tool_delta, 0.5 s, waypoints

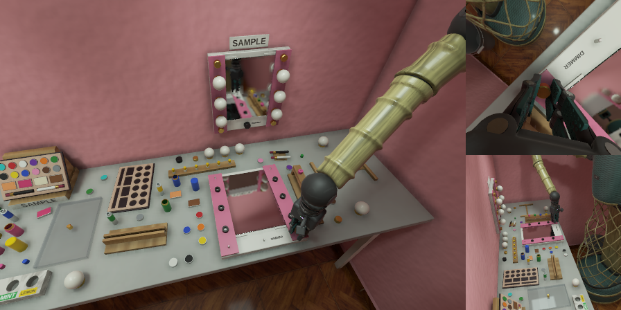R 220 688 321, 1 100 0, -67 0 74, 21. Camera 1541, 0 72 70, 100 0 0

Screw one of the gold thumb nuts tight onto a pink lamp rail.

R502498500500501625479
